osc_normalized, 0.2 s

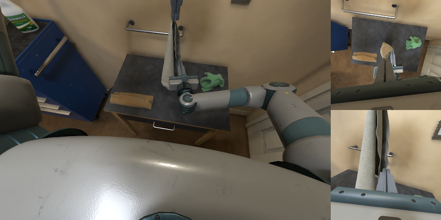R 605 9 992, 97 20 -14, 20 -98 0, 2. L 580 48 1230, 8 3 -100, 26 -97 -1, 2. Base. Camera 115 9 1472, 41 6 -91, 15 -99 0

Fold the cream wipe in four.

[0.000, 0.000, 0.000, 0.000, 0.000, 0.000, 0.95, 0.000, 0.000, 0.000, 0.000, 0.000, 0.000, 0.95, 0.000, 0.000, 0.000]
